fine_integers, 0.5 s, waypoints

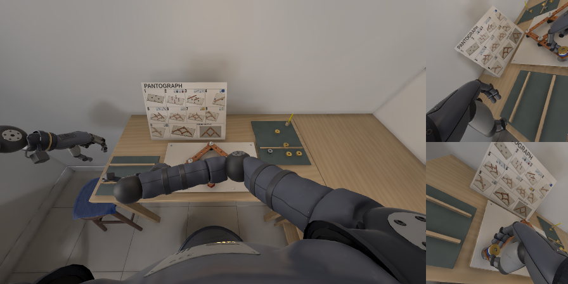R 384 159 72, 0 1 -100, 92 -40 0, 22, tips 15 30 124, 25 67 125, 6 67 126, -10 42 56, -22 42 51. L 502 412 152, 0 0 -100, -74 68 0, 41, tips 15 -19 124, 24 -75 125, 6 -75 125, -10 -40 65, -21 -39 59. Base. Head -9 53. Camera 124 -11 640, 60 -9 -80, -15 -99 0
38396,15942,7190,-26228,-17189,-60,2175,1461,2995,12381,2457,6672,12518,580,6668,12559,-1026,4193,5587,-2204,4191,5084,50183,41230,15194,12656,-28745,57,4108,1491,-1894,12386,2380,-7514,12528,641,-7491,12519,-954,-4031,6545,-2105,-3882,5942,0,0,0,-1485,9206

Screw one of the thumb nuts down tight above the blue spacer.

38441,15868,7250,-27289,-15590,30,2916,1515,2468,12388,2355,6836,12517,581,6836,12473,-1026,4093,5887,-2204,4091,5385,50188,41269,15136,12652,-28741,60,4142,1503,-1871,12388,2377,-7544,12525,638,-7497,12515,-957,-4033,6518,-2141,-3948,5869,-2,0,0,-1482,9206
